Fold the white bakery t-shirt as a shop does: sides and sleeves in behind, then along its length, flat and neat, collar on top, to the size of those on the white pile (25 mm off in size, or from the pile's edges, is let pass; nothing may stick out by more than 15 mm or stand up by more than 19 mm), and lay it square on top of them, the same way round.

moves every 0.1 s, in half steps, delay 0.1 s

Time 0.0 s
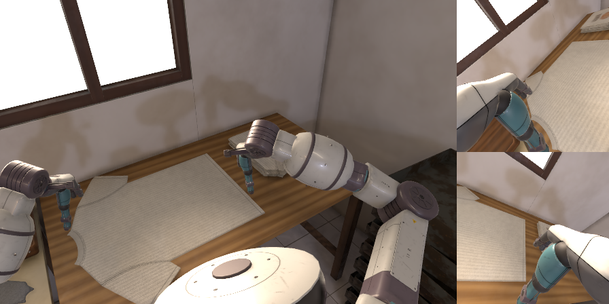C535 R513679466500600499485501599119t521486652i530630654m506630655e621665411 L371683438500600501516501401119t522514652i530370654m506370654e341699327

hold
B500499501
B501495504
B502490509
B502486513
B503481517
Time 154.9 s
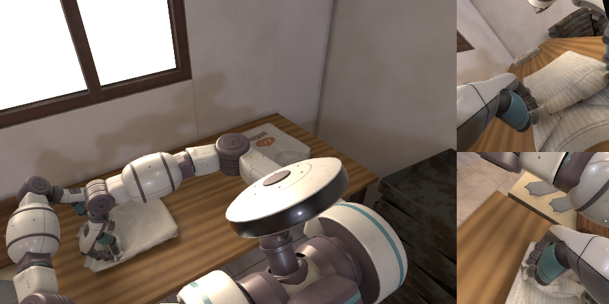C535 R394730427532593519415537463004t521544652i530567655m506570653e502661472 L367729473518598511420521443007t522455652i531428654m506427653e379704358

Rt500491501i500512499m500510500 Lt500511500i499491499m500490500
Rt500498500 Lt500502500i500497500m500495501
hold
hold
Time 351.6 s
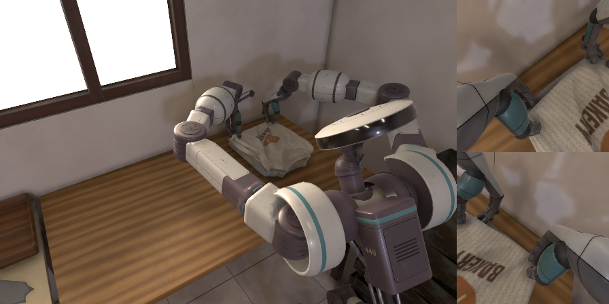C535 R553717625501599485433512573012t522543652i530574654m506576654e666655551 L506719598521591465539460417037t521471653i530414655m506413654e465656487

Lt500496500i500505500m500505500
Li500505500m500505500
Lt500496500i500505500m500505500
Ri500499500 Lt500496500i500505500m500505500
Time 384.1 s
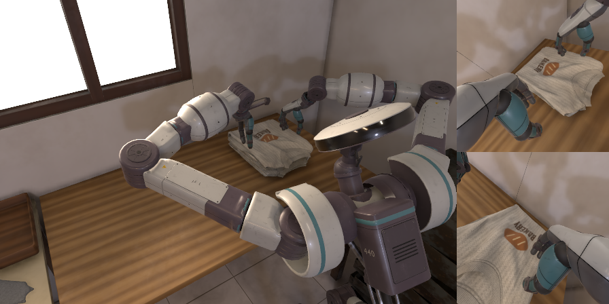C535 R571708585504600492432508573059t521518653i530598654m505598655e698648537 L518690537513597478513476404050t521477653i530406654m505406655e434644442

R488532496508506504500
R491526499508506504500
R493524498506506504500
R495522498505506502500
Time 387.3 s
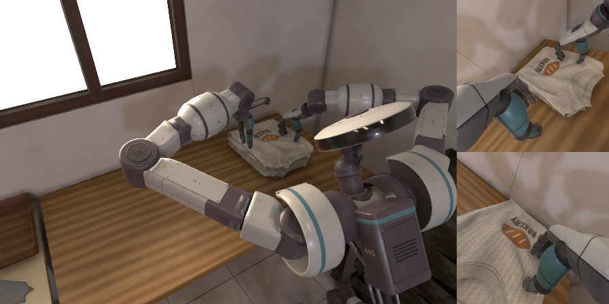C535 R572717587501600499436501577059t521518653i530598654m505598655e700652537 L518690537514596477513476404050t521477653i530406654m505406655e434644442

R501474502495496498500
R501470502494496496500
R503470501494496496500
R507468502492496496500e496484499
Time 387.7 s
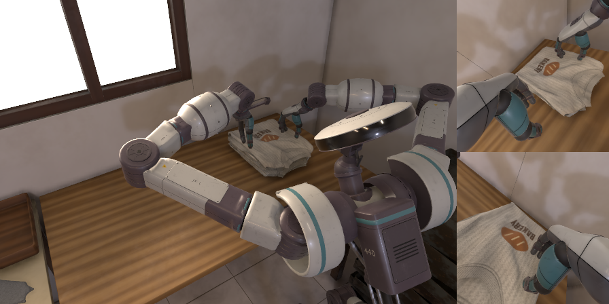C535 R572711587503600495434505575059t521518653i530598654m505598655e699650537 L518690537513596477513476404050t521477653i530406654m505406655e434644442

R510468503492496496500e501478496
R514466503492494496500
R520470501492494496500
R525466504492494496500
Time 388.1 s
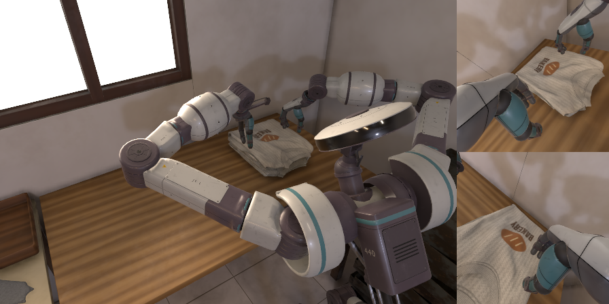C535 R575704587505599490432511572059t521518653i530598654m505598655e700646536 L518690537514596477513476404050t521477653i530406654m505406655e434644442

R533470503492494495500
R542470504492494496500
R546472504492494496500
R553476504492496496500
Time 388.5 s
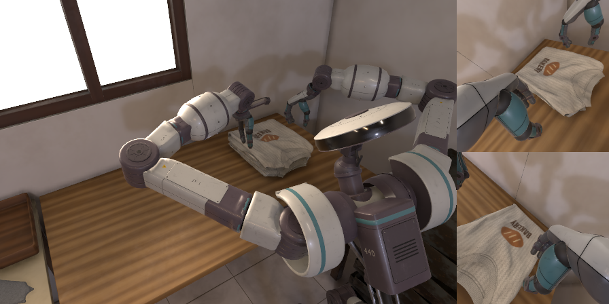C535 R583697588509598485429517568059t521518653i530598654m505598655e703646534 L518690537514596477513476404050t521477653i530406654m505406655e434644442

R557476505492496496500e525496482
R557478505492496496500e529492479
R557480505494496496500
R555484504494496496500
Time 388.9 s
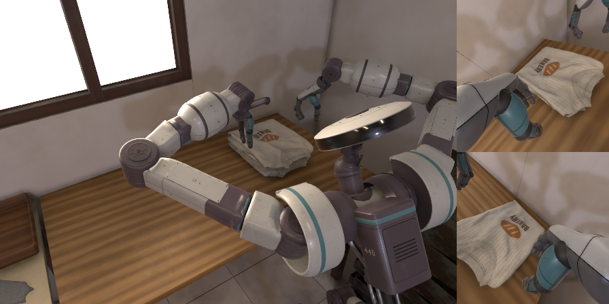C535 R595692588511597480427522565059t521518653i530598654m505598655e710646529 L518690537514596477513476404050t521477653i530406654m505406655e434644442

R548486504
R529492502497498499500
hold
R500500500
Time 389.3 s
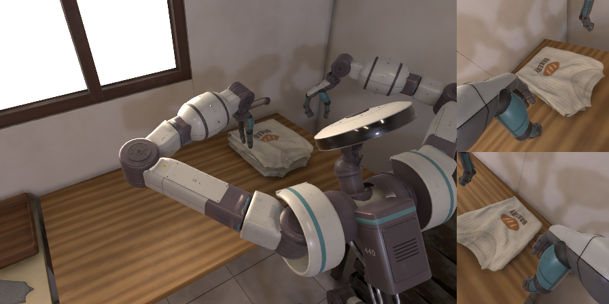C535 R604690589513597478426524563059t521518653i530598654m505598655e713647527 L518690537513596477513476404050t521477653i530406654m505406655e434644442

hold
R496500499t500503500i500499500m500498500
R471500491t500507500i500495500m500495500
R443502483503500501500t500506500
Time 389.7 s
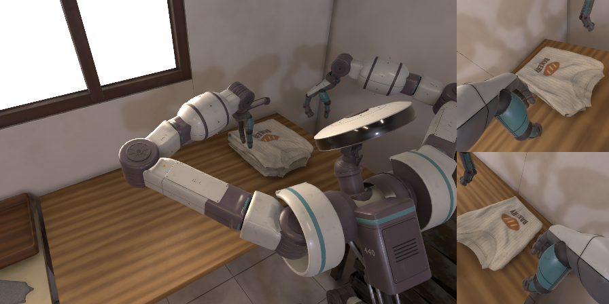C535 R603690589513597478426525563059t521519653i530598654m505598655e713647527 L518690537514596477513476404050t521477653i530406654m505406655e434644442

R423502477t500505500i500496500m500495500e465482521
R418502474503500501500t500504500i500496500m500495500e456478525
R416504473505500502500i500496500m500495500e454482525
R414506474i500496500e450484527
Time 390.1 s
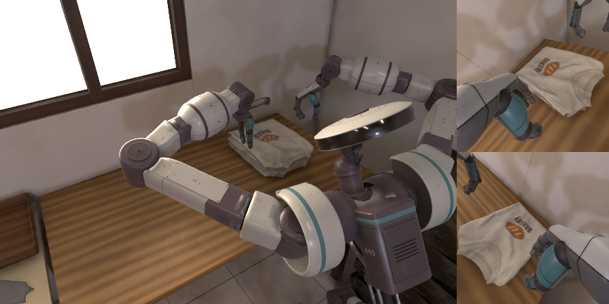C535 R588690584513597479426523563046t522525653i530593654m505592655e705643532 L518690537513596477513476404050t521477653i530406654m505406655e434644442

R414508474503500503500t500502500i500499500m500499500e448488527
R414510474506500504500t500508499i500496500m500497500e448490525
R418512474506500504500t499500500i500501500m500499500e449490523
R421514476506500504500t500499500i500499500m501500500e449494523
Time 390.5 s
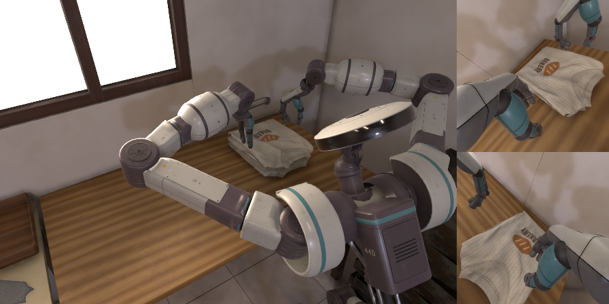C535 R567692578511598483426519564037t522531653i530588654m506587655e690640539 L518690537513596477513476404050t521477653i530406654m505406655e434644442

R428518477506500504500m500501500e450494520
R433522480506500504500e456498518
R440522481506500504500e457498516
R447524483506500504500e464500513
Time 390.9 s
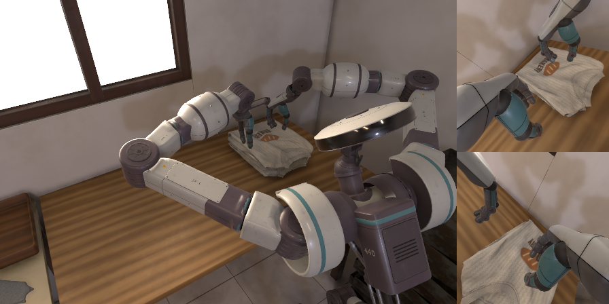C535 R551696574508599487425515565040t522528653i530588654m506588655e679639544 L518690537513596477513476404050t521477653i530406654m505406655e434644442

R457526486506500504500e470504511
R464526490506500504500
R471528491506500504500
R476528494506500504500
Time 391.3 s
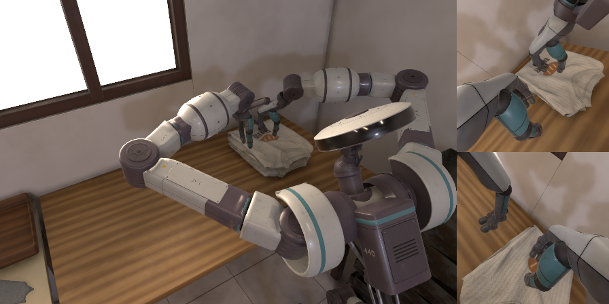C535 R543701571506599490425511565040t522528653i530588654m506588655e674639545 L518690537513596477513476404050t521477653i530406654m505406655e434644442

R482530496504500505500
R488528496504500505500
R493526498505500502500
R496526499505500502500e499508503
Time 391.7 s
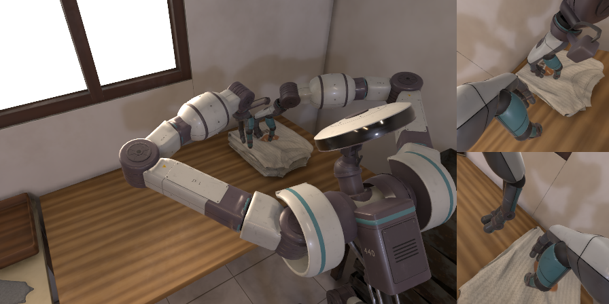C535 R538708570503600494425506565040t522528653i530588654m506588655e672643547 L518690537513596477513476404050t521477653i530406654m505406655e434644442

R497524499505500502500e503506501
R502522499503500503500e506508500
R503522501503500503500
R503520503503500503500
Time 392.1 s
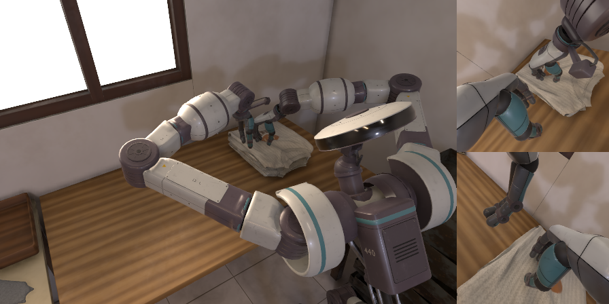C535 R538714570501600497425503566040t522528653i530588654m506588655e673645547 L518690537514596477513476404050t521477653i530406654m505406655e434644442

R505516502503500503500
R504514501503500501500
R502508499
hold
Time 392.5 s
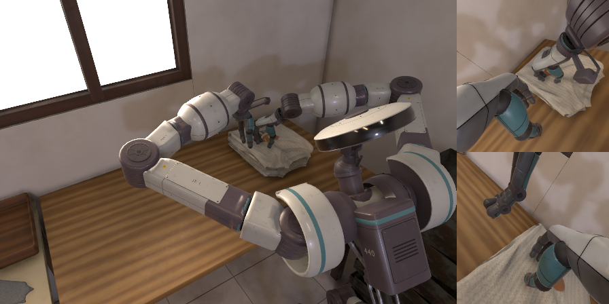C535 R539717571500600499425500566040t522528653i530588654m506588655e674647547 L518690537514596477513476404050t521477653i530406654m505406655e434644442

hold
hold
R501500502
R501502504
R504504505
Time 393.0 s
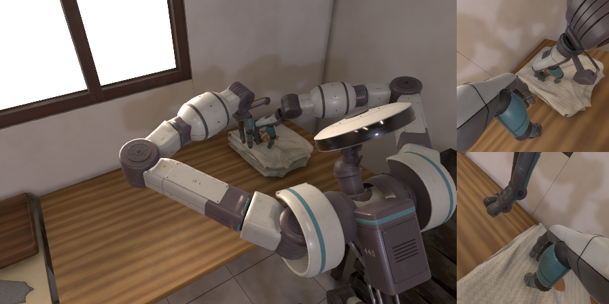C535 R539717571500600500425500566040t522528653i530588654m506588655e674647547 L518690537514596477513476404050t521477653i530406654m505406655e434644442

hold
R503502503
R503502503
hold
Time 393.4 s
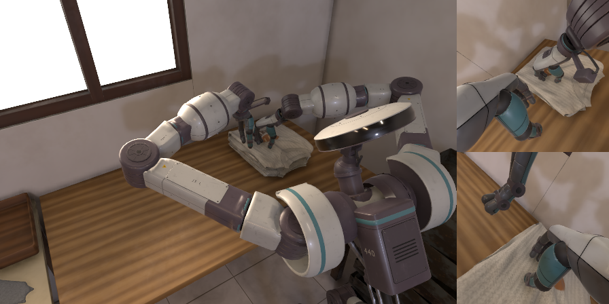C535 R540718572500600500425500566040t522528653i530588654m506588655e675648547 L518690537514596477513476404050t521477653i530406654m505406655e434644442

Rt499500500
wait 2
R501498502
R501492502
R500484500497500499500
R500478500
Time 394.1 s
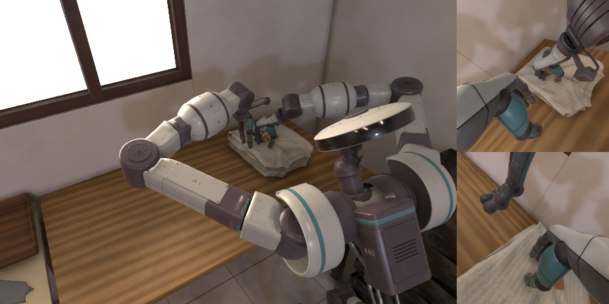C535 R540717572500600499425501566040t521528653i530588654m506588655e675647547 L518690537514596477513476404050t521477653i530406654m505406655e434644442

R501474502497498497500e497480497
R503472503495498498500
R505472502495500498500
R510472503495500498500
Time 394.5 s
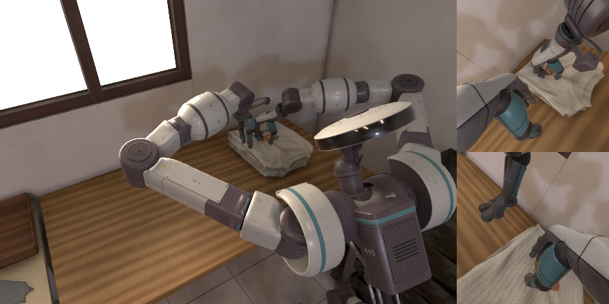C535 R540711572502600496424504565040t521528653i530588654m506588655e675644546 L518690537514596477513476404050t521477653i530406654m505406655e434644442

R510470505495498498500
R515470507494498496500
R520472508494500496500
R527472509494500496500e518488491
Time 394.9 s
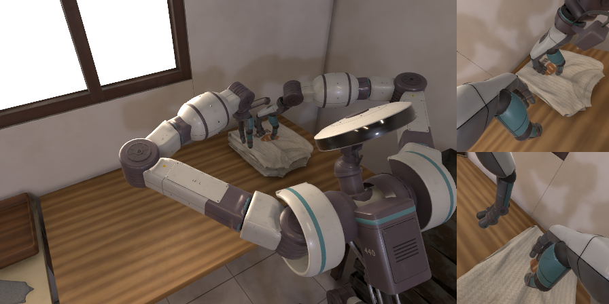C535 R543705573504600493424508564040t521528653i530588654m506588655e676642546 L518690537514596477513476404050t521477653i530406654m505406655e434644442

R536474510494500496500e526488489
R543474512494500496500e531490487
R548476515494498496500e534500488
R557480517494498496500e543504484
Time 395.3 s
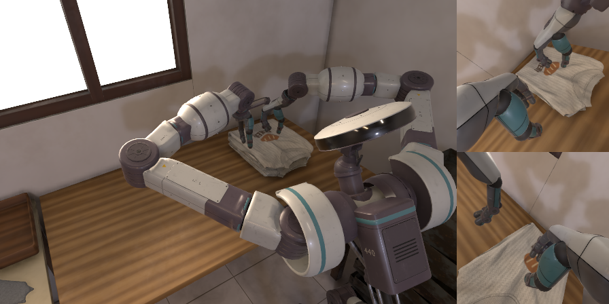C535 R552699575507599488424513564040t521528653i530588654m506588655e683640543 L518690537514596477513476404050t521477653i530406654m505406655e434644442

R564482517492500496500e546502481
R573484518494500496500e549502478
R577484519495498498500e553508476
R582486519495498498500e551512477
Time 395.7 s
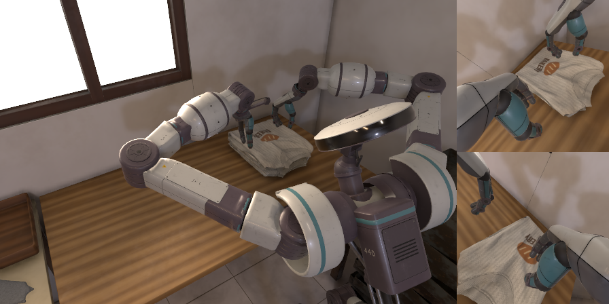C535 R566695579509598484424517562040t521528653i530588654m506588655e694641538 L518690537514596477513476404050t521477653i530406654m505406655e434644442

R582488519494500496500e549510476
R582490519494500496500e548510474
R579492518e544514475
R573492518497500497500e544508474
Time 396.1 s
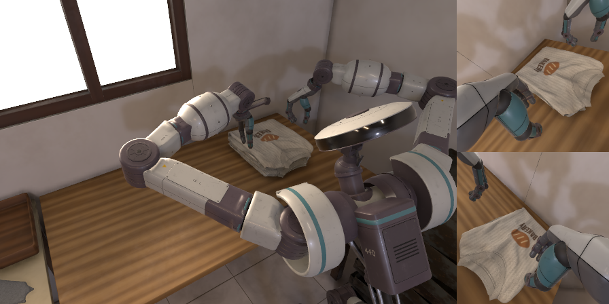C535 R584692583511598481424521561040t521528653i530588654m506588655e705644532 L518690537514596477513476404050t521477653i530406654m505406655e434644442

R564494513497500497500
R539496507
hold
hold
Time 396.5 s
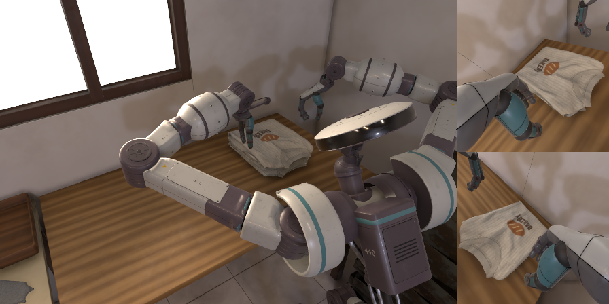C535 R596691585512597479424522561040t521528653i530588654m506588655e710646529 L518690537513596477513476404050t521477653i530406654m505406655e434644442

hold
R480502520
R461504538503502501500
R447508547504504501500
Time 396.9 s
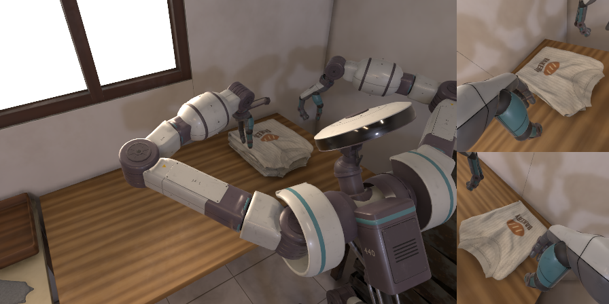C535 R593691588512597479424522561040t521528653i530588654m506588655e705645532 L518690537513597477513476404050t521477653i530406654m505406655e434644442

R446512550504506501500e449490529
R444514550505506502500e448490527
R444516550506506504500e448496527
R446522550508506504500
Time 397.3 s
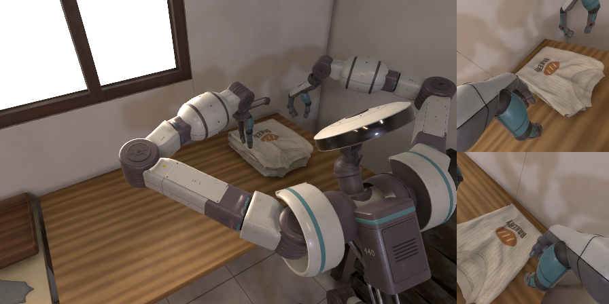C535 R580694599510598481426520564040t521528653i530588654m506588655e693644539 L518690537513596477513476404050t521477653i530406654m505406655e434644442

R449526548508506504500
R452532543508508504500
R457534539508508504500
R465536532510508503500e469504513
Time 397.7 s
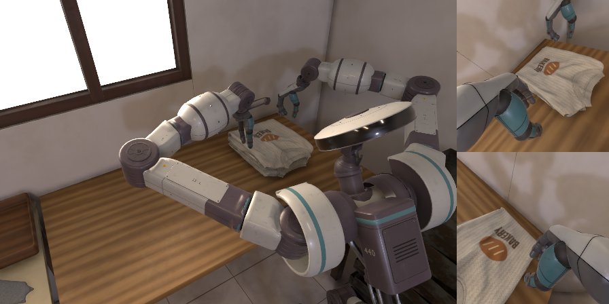C535 R569700609507599485429516569040t521528653i530588654m506588655e683646544 L518690537513596477513476404050t521477653i530406654m505406655e434644442

R469536526510508503500
R475536520508506504500
R480536516508506504500
R485536512508508504500
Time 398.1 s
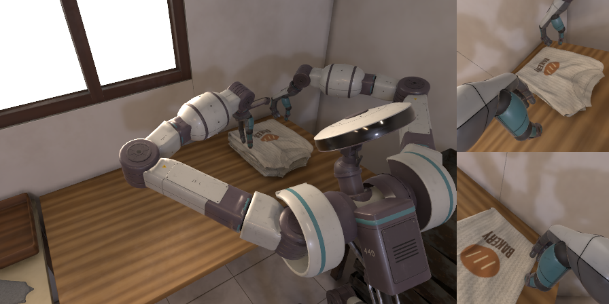C535 R563708615505599490433511573040t521528653i530588654m506588655e679648546 L518690537513597477513476404050t521477653i530406654m505406655e434644442

R488532507508508504500
R491526503507506502500
R494524500505506502500
R496522499505506502500e502500499
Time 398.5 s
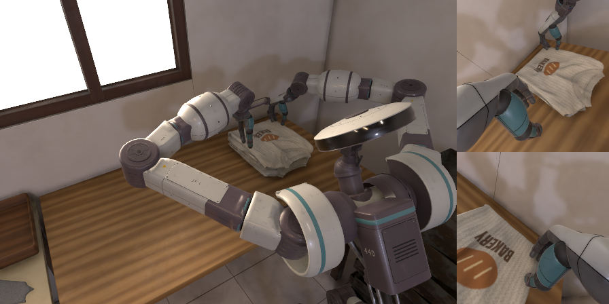C535 R560714616503600495437506577040t521528653i530588654m506588655e678650547 L518690537513596477513476404050t521477653i530406654m505406655e434644442

R497518499505504502500
R495512498505504502500
R497512497
hold
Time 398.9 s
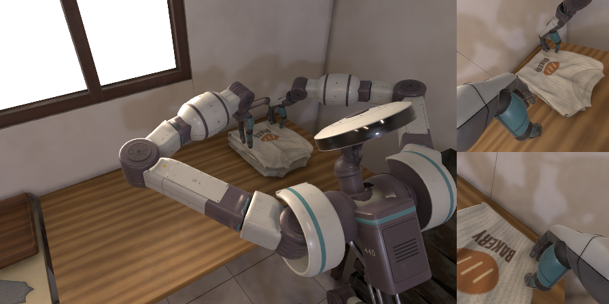C535 R559718616501600498439502580040t521528653i530588654m506588654e679650546 L518690537514596477513476404050t521477653i530406654m505406655e434644442

R500502500
hold
hold
R502488499
R503474497
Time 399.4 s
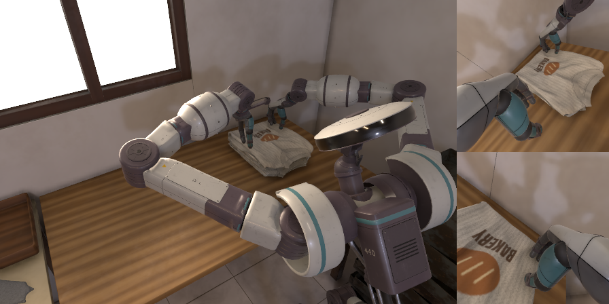C535 R559718616501600498439502580040t521528653i530588654m506588654e679650546 L518690537514596477513476404050t521477653i530406654m505406655e434644442

R507466491
R511466483
R515468477
R521468471500502500500e527482486
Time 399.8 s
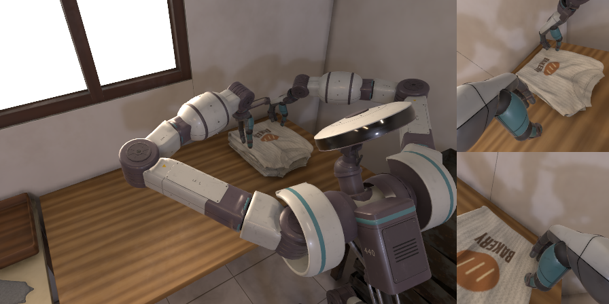C535 R561711613501600498439502580040t521528653i530588654m506588654e682648545 L518690537514596477513476404050t521477653i530406654m505406655e434644442

R527472463e536478481
R531478457500500500500
R534486454
R537492450
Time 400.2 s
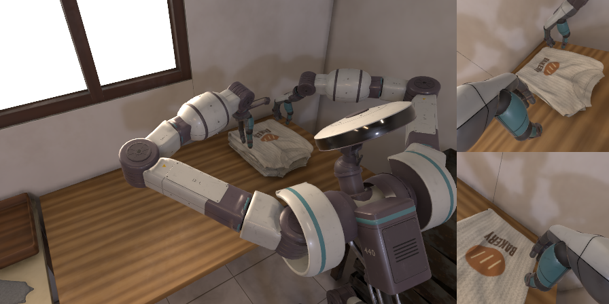C535 R567705605500600499440501580040t521528653i530588654m506588654e691645540 L518690537514596477513476404050t521477653i530406654m505406655e434644442

R537500448
R535506449e544500475
R532512454
R528516460
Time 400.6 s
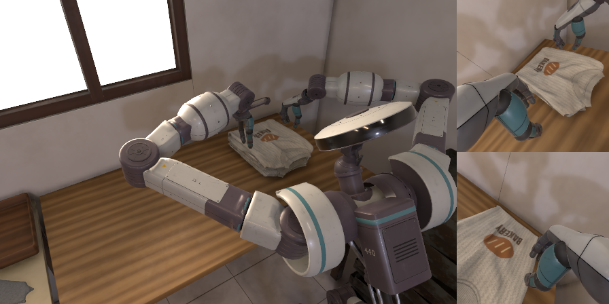C535 R574705595500600499440501580040t521528653i530588654m506588654e699646536 L518690537514596477513476404050t521477653i530406654m505406655e434644442

R524520466
R519524470
R513526478
R508526482
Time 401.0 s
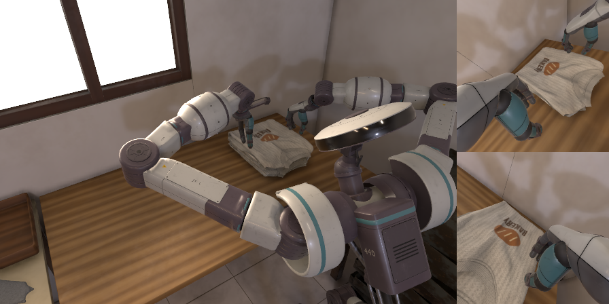C535 R580710587501600499440501580040t521528653i530588654m506588654e707649532 L518690537514596477513476404050t521477653i530406654m505406655e434644442

R504526488e506506498
R501524491e500502500
R500520494
R499518496
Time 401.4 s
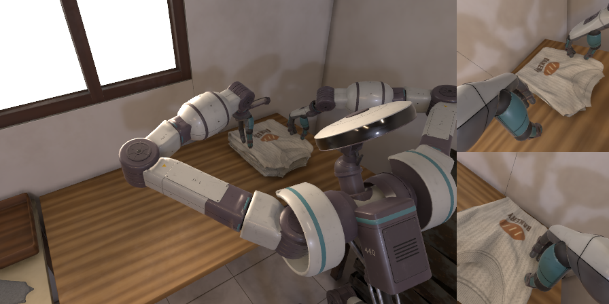C535 R581716584501600498440502580040t521528653i530588654m506588654e708651532 L518690537514596477513476404050t521477653i530406654m505406655e434644442

R497512499
R497510497
R497506497
Rt501500500
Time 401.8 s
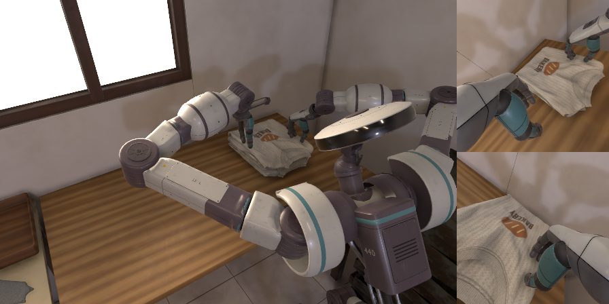C535 R580718583501600498440502580040t521528653i530588654m506588654e707651532 L518690537514596477513476404050t521477653i530406654m505406655e434644442

hold
hold
R500492500497498499500
R500482500
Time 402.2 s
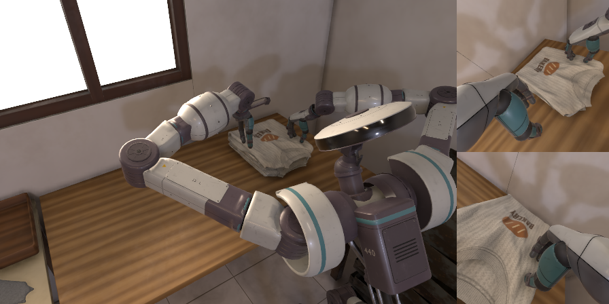C535 R580718583501600498439503580040t521528653i530588654m506588654e707651532 L518690537513596477513476404050t521477653i530406654m505406655e434644442

R501476502497496499500
R501474502495496498500
R503472501492494496500
R503470501492494496500e496482499
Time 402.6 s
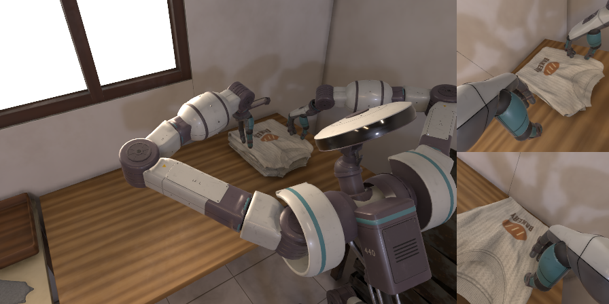C535 R581712583503600494437506577040t522528653i530588654m506588654e706649532 L518690537514596477513476404050t521477653i530406654m505406655e434644442

R503468503495494498500e495478498
R506466504495494498500e496486499
R510466505492494496500e499488498 L500500500
R515468505492494496500
